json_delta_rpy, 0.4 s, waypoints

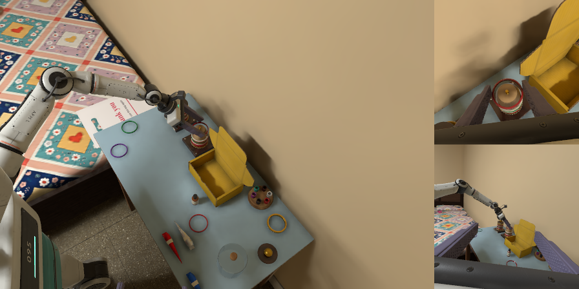R 394 -165 1126, 36 93 -7, 93 -36 0, 128. L 692 432 880, 66 -16 -73, -23 -97 0, 70. Base. Camera 438 -319 1871, 24 53 -81, 94 -32 7

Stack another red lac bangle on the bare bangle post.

{"right": {"position": {"x": -0.1, "y": -0.1, "z": 0.0}}, "left": {"position": {"x": -0.2, "y": 0.2, "z": -28.9}, "grip": 0.53}}
